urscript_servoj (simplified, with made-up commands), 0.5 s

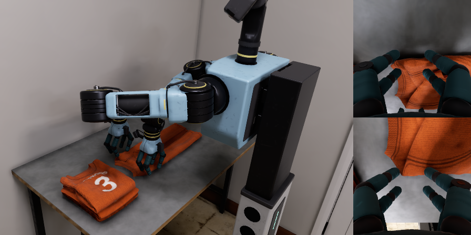R joints 76 -13 -107 84 -103 75 10, 298 145 43, 0 0 -100, 0 -100 0, 39, tips 19 -28 131, 19 27 131, -19 28 132, -19 -27 131. L joints 81 36 -106 94 -99 70 -29, 471 145 42, 0 0 -100, 0 -100 0, 39, tips 19 27 131, 19 -27 131, -19 -27 131, -19 27 131. Torso joints 729. Base. Camera -321 877 747, 51 -73 -45, -79 -61 8
right: servoj([1.3243, -0.2200, -1.8601, 1.4688, -1.7936, 1.3171, 0.1795])
right: rq_move(167)
right: set_thumb([0.019, -0.028, 0.131])
right: set_index([0.019, 0.027, 0.131])
right: set_middle([-0.019, 0.028, 0.132])
right: set_ring([-0.019, -0.027, 0.131])
left: servoj([1.4196, 0.6282, -1.8481, 1.6357, -1.7306, 1.2183, -0.5145])
left: rq_move(167)
left: set_thumb([0.019, 0.027, 0.131])
left: set_index([0.019, -0.027, 0.131])
left: set_middle([-0.019, -0.027, 0.131])
left: set_ring([-0.019, 0.027, 0.131])
set_torso([0.729])
set_base([0.000, 0.000, 0.0000])

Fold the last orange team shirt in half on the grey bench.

right: servoj([1.3062, -0.2093, -1.8887, 1.4694, -1.8185, 1.2917, 0.1833])
right: rq_move(166)
right: set_thumb([0.019, -0.027, 0.131])
right: set_index([0.019, 0.028, 0.131])
left: servoj([1.3930, 0.6074, -1.8585, 1.6177, -1.7520, 1.1947, -0.5011])
left: rq_move(168)
set_base([0.000, 0.000, 0.0001])
